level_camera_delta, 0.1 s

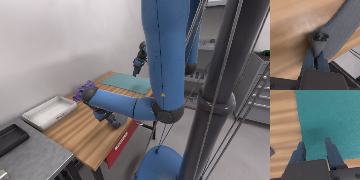R -6 379 912, -30 94 16, 47 0 88, 44. L -146 479 503, 23 92 32, 81 -37 47, 11. Base. Camera 1361, -2 50 86, 100 4 0

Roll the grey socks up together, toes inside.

R501500500500500500500 L510484508485484517495 B500500500
